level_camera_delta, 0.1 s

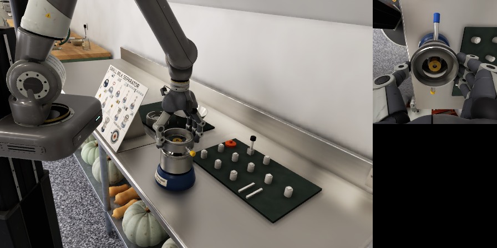R -1 442 806, 1 100 1, 83 -2 56, 110, tips 0 -68 176, 30 58 178, 0 66 178, -30 58 178. Base. Camera 620, 3 44 90, 100 -6 0

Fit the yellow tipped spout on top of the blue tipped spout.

R500503501499500500485t500520500i500493500m500483500r500493500 B500500500
